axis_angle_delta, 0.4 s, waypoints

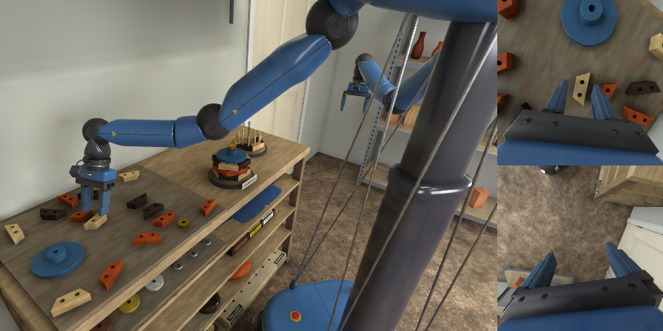R 636 -260 176, 0 0 -100, 46 89 0, 94. L 148 817 69, -27 16 -95, 48 88 1, 45. Base. Camera -589 555 613, 84 -21 -49, -21 -98 5

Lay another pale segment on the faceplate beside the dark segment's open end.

right position: 0.0 0.0 0.0
left position: 0.0 -0.1 -3.7; rotation: -0.02 0.04 -1.00 0.5
base: 0.0 0.0 0.0
